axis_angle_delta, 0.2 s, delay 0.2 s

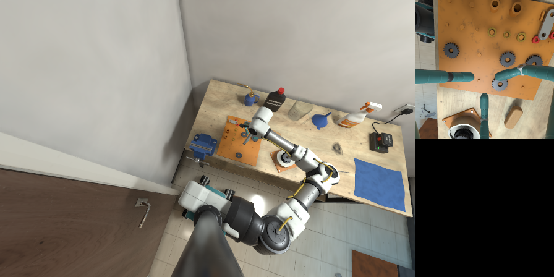R 489 -42 103, -2 -1 -100, 98 -19 -2, 41, tips 0 -27 167, 24 13 167, -23 13 167. Base. Camera 27 18 1096, 32 17 -93, 46 -89 0

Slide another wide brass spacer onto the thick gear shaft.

position: -1.3 8.5 -6.6; rotation: 0.02 -0.10 -0.99 8.9; gripper: 4.1; thumb: 0.0 0.0 0.0; index: 0.0 0.0 0.0; middle: 0.0 0.0 0.0
base: 0.0 0.0 0.0
